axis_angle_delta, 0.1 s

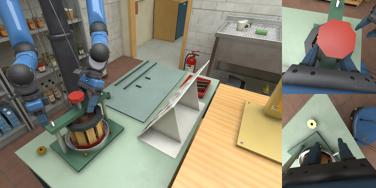R 531 -263 915, 3 1 -100, -100 7 -2, 50. L 628 -106 984, 18 -51 -84, -94 -33 0, 58. Base. Camera 1174 -204 1420, -66 45 -60, 57 82 -1

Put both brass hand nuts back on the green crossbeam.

right position: 3.5 -3.5 -3.1; rotation: -0.05 0.04 1.00 16.5
left position: -0.3 0.7 1.3; rotation: 0.27 0.41 -0.87 0.1
base: 0.0 0.0 0.0
